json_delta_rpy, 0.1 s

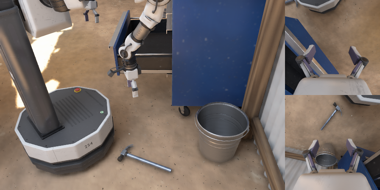R 246 -397 509, -1 -1 -100, 37 93 -1, 81. L 436 278 616, -18 -14 -97, -18 98 -10, 96. Camera -304 -1215 1237, 47 64 -61, 77 -64 -7

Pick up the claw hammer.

{"right": {"position": {"x": -1.8, "y": -1.3, "z": -11.9}, "rotation": {"roll": -0.1, "pitch": 0.1, "yaw": -2.6}}}
